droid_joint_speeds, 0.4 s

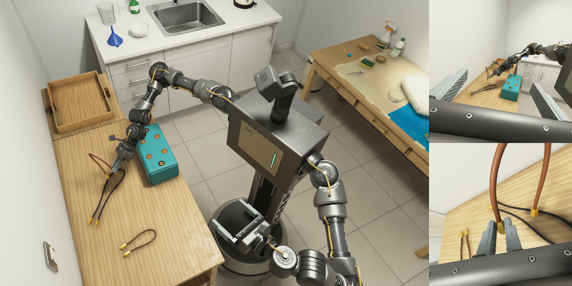R joints 53 81 -80 108 -12 -22 -60, 561 -495 179, 78 9 -61, -21 -89 -40, 15. L joints 60 49 -22 120 -51 31 -99, 454 146 552, 2 -100 -7, -98 -1 -19, 110. Torso joints 833. Base. Camera 795 397 1428, -44 -43 -78, -73 68 4

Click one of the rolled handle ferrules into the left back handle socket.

[-0.16, 0.19, -0.04, 0.26, 0.73, -0.27, -1.04, 1.00, 0.00, 0.00, 0.00, 0.00, 0.00, 0.00, 0.00, 0.00, 0.000, 0.000, 0.000, 0.000]
